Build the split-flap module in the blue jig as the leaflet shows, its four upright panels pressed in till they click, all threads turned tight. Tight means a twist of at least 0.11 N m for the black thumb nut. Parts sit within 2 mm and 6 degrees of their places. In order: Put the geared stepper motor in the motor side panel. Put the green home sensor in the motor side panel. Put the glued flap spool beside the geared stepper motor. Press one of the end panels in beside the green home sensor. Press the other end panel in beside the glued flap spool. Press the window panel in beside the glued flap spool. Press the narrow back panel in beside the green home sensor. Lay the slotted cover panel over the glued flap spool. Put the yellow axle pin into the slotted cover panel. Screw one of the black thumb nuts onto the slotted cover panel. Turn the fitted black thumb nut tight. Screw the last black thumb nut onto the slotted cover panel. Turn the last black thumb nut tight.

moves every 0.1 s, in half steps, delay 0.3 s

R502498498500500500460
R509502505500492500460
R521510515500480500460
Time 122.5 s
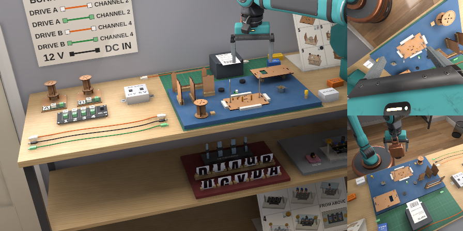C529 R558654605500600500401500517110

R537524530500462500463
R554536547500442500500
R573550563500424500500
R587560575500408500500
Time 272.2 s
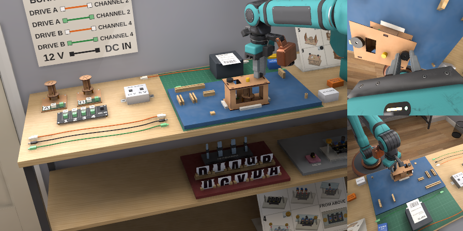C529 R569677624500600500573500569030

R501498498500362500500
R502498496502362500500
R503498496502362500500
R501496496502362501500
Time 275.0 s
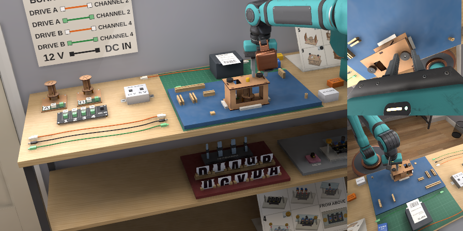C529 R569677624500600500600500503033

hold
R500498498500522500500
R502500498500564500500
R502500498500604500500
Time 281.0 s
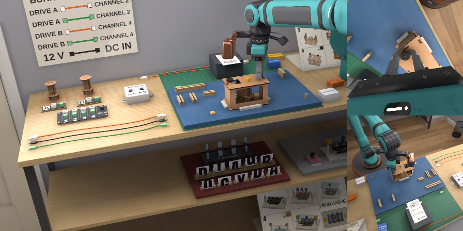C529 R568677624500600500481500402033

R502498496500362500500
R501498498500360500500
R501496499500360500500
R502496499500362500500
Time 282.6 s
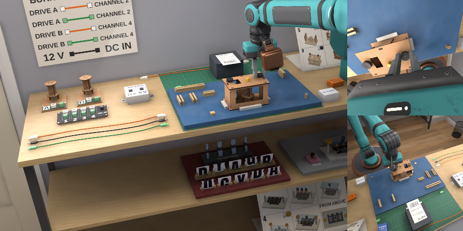C529 R568677624500600500600500507023

R501500497500642500500
R500500497500642500500
R501500498500642500500
R501500498500640500500
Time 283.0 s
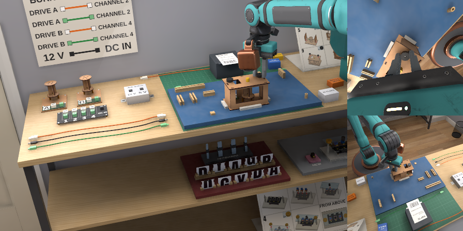C529 R569677624500600500577500436023

R501500498500640500500
R502502498502640500500
R502502498502640500500
R501500497501640502500
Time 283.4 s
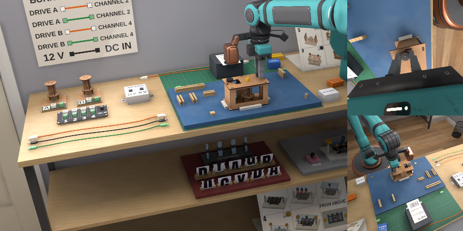C529 R569677624500600500506500400023

R501500497501642502500
R501500499500642500500
R501500498500642500500
R501500498500640500500
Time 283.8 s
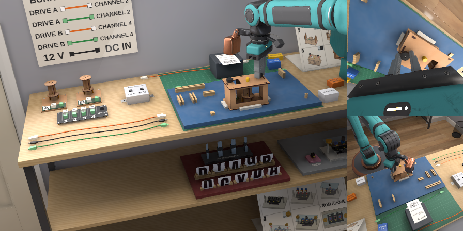C529 R568677624500600500432500427023

R502500498500640500500
R502500498500640500500
R502500498500642500500
R501500497500642500500
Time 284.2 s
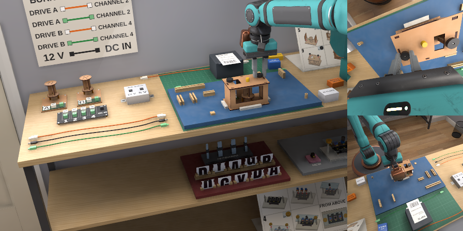C529 R568677624500600500400500500023

R503500498500636500500
R503500497500624500500
R501500498500612500500
R501500498498600499500
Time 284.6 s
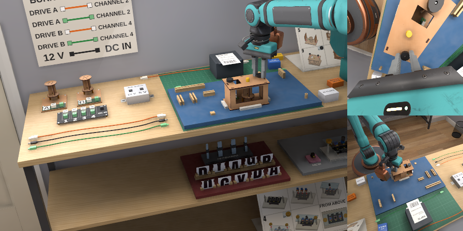C529 R568677624500600500431499573022

R502500498498582500500
R502500498500552500500
hold
hold
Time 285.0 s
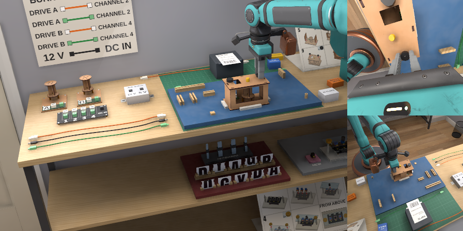C529 R568677624500600501492499600022

hold
hold
R502500498500534500500
R502500498500566500500
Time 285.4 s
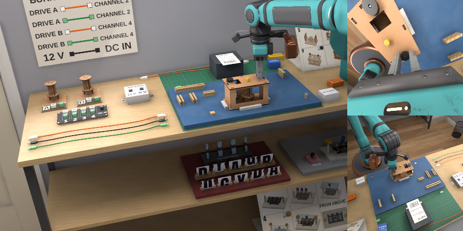C529 R568677624500600500514500599022

R502500498500588500500
R501500498500588500500
R501500497498562501500
R501500497498534501500
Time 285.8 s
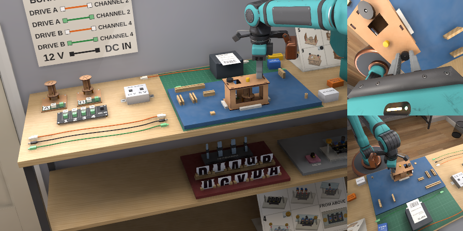C529 R568677624500600500529500596022

hold
hold
hold
hold
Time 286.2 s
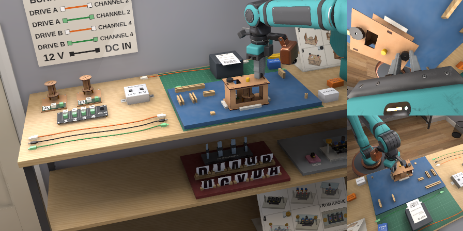C529 R568677624500600500563500577022

R502498499501502502514
hold
R503496497500500500500
hold
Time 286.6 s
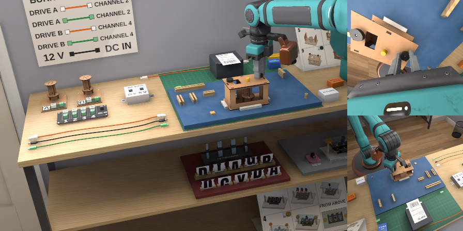C529 R568677624500600500565500576023

hold
hold
hold
hold
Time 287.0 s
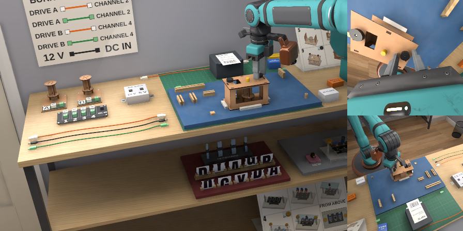C529 R569677624500600500565500576036

R500482497501500502524
R500464497501498502500
R494438492504488499500
R487422488509472498500
R474420478516448494500
R464428469523426490500
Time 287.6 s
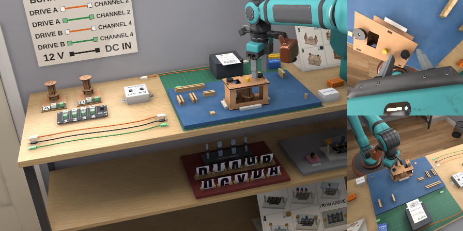C529 R568674624500600500564500577060

R459442465525418487500
R459454467524420486500
R465468472521434487500
R473476477518446488500
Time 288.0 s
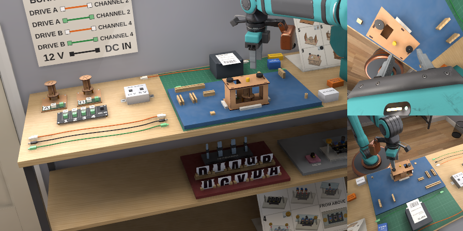C529 R564662621502599510538490592060

R480482482513460491500
R488488488508474492500
R494494494504486496500
R498496496502494498500
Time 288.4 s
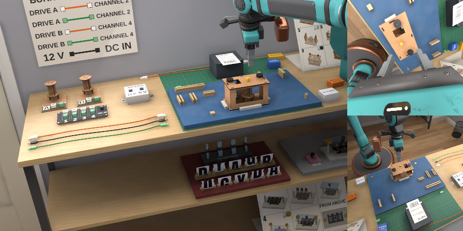C529 R558657616504597523500477597060

hold
hold
hold
hold
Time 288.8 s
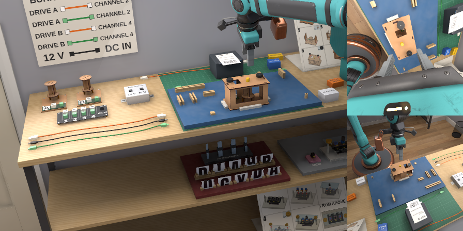C529 R557656616504597525490475596060

hold
hold
hold
hold
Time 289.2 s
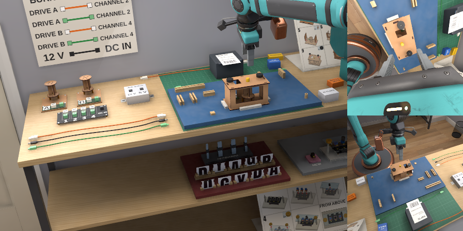C529 R557656616504597525490475596060

hold
hold
hold
hold
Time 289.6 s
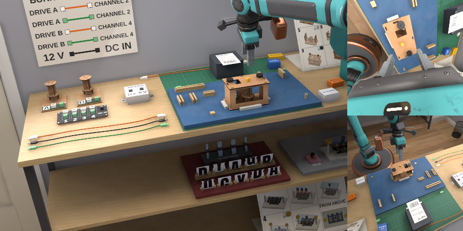C529 R557656615504597525490475596060

done
